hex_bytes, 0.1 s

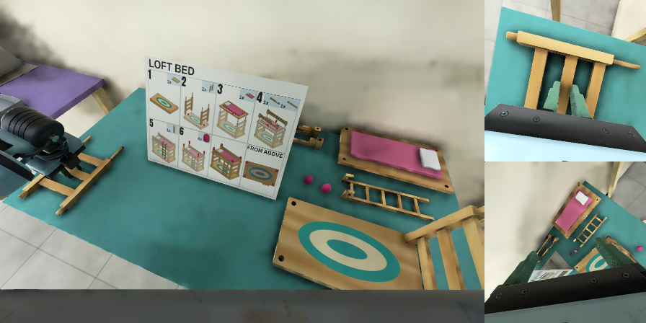R 366 95 222, 12 88 46, 53 34 -78, 110. L -509 484 331, -33 94 12, 34 0 94, 21. Base. Head 0 53. Camera 505, 0 80 60, 100 0 0

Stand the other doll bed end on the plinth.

80080080080080080000080E808798800800800FFA800800800800800
